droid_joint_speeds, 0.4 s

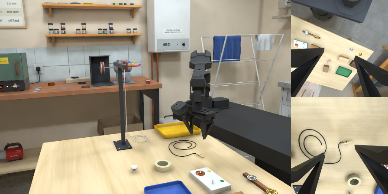R joints 51 45 53 0 83 44, 401 -45 83, -2 -2 -100, -13 99 -2, 66. L joints -1 -22 94 1 105 0, 300 471 352, 7 -1 -100, -1 100 -1, 66. Camera 950 691 423, -40 -89 -21, -91 42 -3

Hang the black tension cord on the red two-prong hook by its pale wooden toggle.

[0.03, 0.25, -0.23, 0.00, -0.02, 0.02, 0.00, 0.00, 0.00, 0.00, 0.00, 0.00, 0.00, 0.00]
